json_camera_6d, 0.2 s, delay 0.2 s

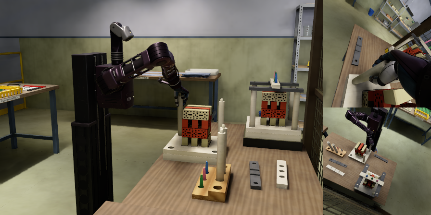R 101 -18 1782, 0 98 21, 72 -15 68, 23, tips 13 20 105, 20 55 106, 6 56 105, -8 36 47, -19 35 43. Base. Camera 586, 0 -98 -21
{"arm": {"position": [0.101, -0.018, 1.782], "rotation": [-0.698, -0.147, 0.701, 0.716, -0.145, 0.682], "gripper": 0.023, "thumb": [0.013, 0.020, 0.105], "index": [0.020, 0.055, 0.106], "middle": [0.006, 0.056, 0.105], "ring": [-0.008, 0.036, 0.047], "little": [-0.019, 0.035, 0.043]}, "base": [0.000, 0.000, 0.000]}

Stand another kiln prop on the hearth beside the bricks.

{"arm": {"position": [0.102, -0.014, 1.783], "rotation": [-0.698, -0.147, 0.701, 0.716, -0.145, 0.683], "gripper": 0.008, "thumb": [0.015, 0.039, 0.099], "index": [0.018, 0.045, 0.102], "middle": [0.005, 0.047, 0.101], "ring": [-0.008, 0.036, 0.046], "little": [-0.018, 0.035, 0.043]}, "base": [0.000, 0.000, 0.000]}
